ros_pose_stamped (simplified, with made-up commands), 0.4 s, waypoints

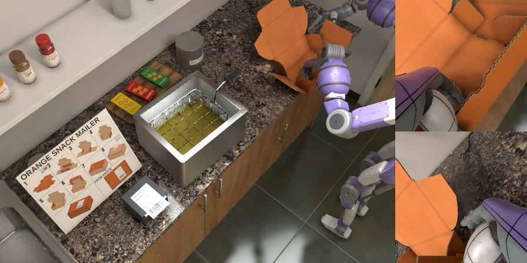R 567 -161 1003, -13 97 -22, 87 0 -49, 96, tips 16 -8 123, 20 101 126, 4 106 125, -12 107 122. L 437 53 935, -23 8 -97, -90 35 24, 51, tips 15 -14 124, 21 -80 125, 4 -81 125, -13 -77 121. Base. Camera 24 1225 2234, 38 -40 -83, -73 -68 -1
right_pose: {position: {x: 0.5669, y: -0.1606, z: 1.0027}, orientation: {x: -0.651, y: -0.434, z: -0.272, w: 0.560}}
right_gripper: {position: 0.0960}
right_thumb: {thumb_x: 0.0158, thumb_y: -0.0076, thumb_z: 0.1233}
right_index: {index_x: 0.0205, index_y: 0.1012, index_z: 0.1256}
right_middle: {middle_x: 0.0039, middle_y: 0.1063, middle_z: 0.1252}
right_ring: {ring_x: -0.0123, ring_y: 0.1070, ring_z: 0.1216}
left_pose: {position: {x: 0.4371, y: 0.0533, z: 0.9345}, orientation: {x: 0.561, y: -0.819, z: -0.099, w: 0.072}}
left_gripper: {position: 0.0510}
left_thumb: {thumb_x: 0.0153, thumb_y: -0.0142, thumb_z: 0.1241}
left_index: {index_x: 0.0207, index_y: -0.0796, index_z: 0.1247}
left_middle: {middle_x: 0.0044, middle_y: -0.0809, middle_z: 0.1247}
left_ring: {ring_x: -0.0126, ring_y: -0.0768, ring_z: 0.1213}
base: {forward: 0.0000, left: 0.0000, turn_left: 0.000}

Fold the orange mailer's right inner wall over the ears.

right_pose: {position: {x: 0.5713, y: -0.1537, z: 0.9959}, orientation: {x: -0.648, y: -0.434, z: -0.269, w: 0.565}}
right_thumb: {thumb_x: 0.0147, thumb_y: -0.0077, thumb_z: 0.1233}
right_index: {index_x: 0.0207, index_y: 0.1054, index_z: 0.1238}
right_middle: {middle_x: 0.0040, middle_y: 0.1065, middle_z: 0.1252}
left_pose: {position: {x: 0.4340, y: 0.0551, z: 0.9260}, orientation: {x: 0.559, y: -0.817, z: -0.114, w: 0.081}}
left_gripper: {position: 0.0513}
left_thumb: {thumb_x: 0.0154, thumb_y: -0.0149, thumb_z: 0.1241}
left_index: {index_x: 0.0214, index_y: -0.0804, index_z: 0.1252}
left_middle: {middle_x: 0.0042, middle_y: -0.0818, middle_z: 0.1251}
left_ring: {ring_x: -0.0127, ring_y: -0.0766, ring_z: 0.1213}
base: {forward: 0.0001, left: 0.0000, turn_left: 0.000}
